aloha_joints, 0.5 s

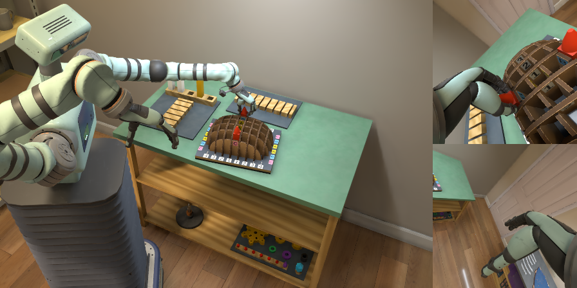R joints 40 140 -3 105 160 -88 45, 336 -353 601, 0 0 -100, 100 0 0, 81, tips 13 -10 103, 18 89 104, 3 90 105. L joints 53 44 -29 56 80 -71 11, 641 342 137, -8 3 -100, -95 29 8, 21, tips 10 -19 106, 18 -52 105, 4 -54 105. Torso joints 285. Base. Camera 442 -1022 1190, 4 74 -67, 100 -6 0
[0.922, 0.761, -0.505, 0.977, 1.390, -1.241, 0.185, 0.26, 0.010, -0.019, 0.106, 0.018, -0.052, 0.105, 0.004, -0.054, 0.105, 0.691, 2.451, -0.059, 1.836, 2.786, -1.529, 0.784, 1.00, 0.013, -0.010, 0.103, 0.018, 0.089, 0.104, 0.003, 0.090, 0.105, 0.285, 0.000, 0.000, 0.000]

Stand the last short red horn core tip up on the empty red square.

[0.925, 0.752, -0.507, 0.958, 1.387, -1.235, 0.174, 0.10, 0.016, -0.030, 0.104, 0.017, -0.056, 0.106, 0.002, -0.059, 0.107, 0.678, 2.450, -0.052, 1.831, 2.784, -1.525, 0.781, 1.00, 0.013, -0.010, 0.103, 0.018, 0.089, 0.104, 0.003, 0.090, 0.105, 0.285, 0.000, 0.000, 0.000]
